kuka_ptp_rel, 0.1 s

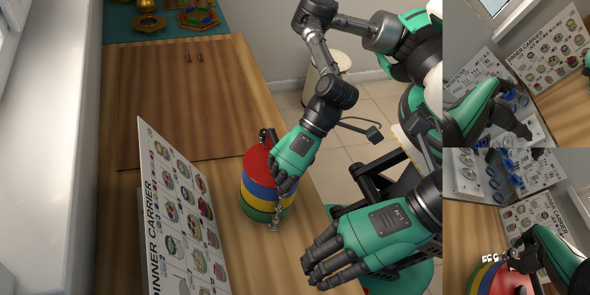R joints 115 15 -90 96 73 -68 41, 507 111 189, 12 -12 -99, 73 69 0, 11, tips 15 29 124, 16 65 126, 7 44 64, -10 41 57, -21 40 52. L joints 97 70 -48 106 79 -97 30, 505 334 315, 0 0 -100, -100 0 0, 96, tips 15 12 123, 21 -106 124, 4 -106 125, -13 -107 122, -28 -104 102. Torso joints 200. Base. Camera 738 527 802, -14 -66 -74, -98 18 2

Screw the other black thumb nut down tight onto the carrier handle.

R: GRIP(0.0)
R: SET_thumb({thumb_x -0.4, thumb_y -6.2, thumb_z 1.0})
R: SET_index({index_x -0.6, index_y 6.7, index_z 1.2})
R: SET_middle({middle_x 0.0, middle_y -0.1, middle_z 1.3})
R: SET_ring({ring_x 0.2, ring_y -0.4, ring_z 1.3})
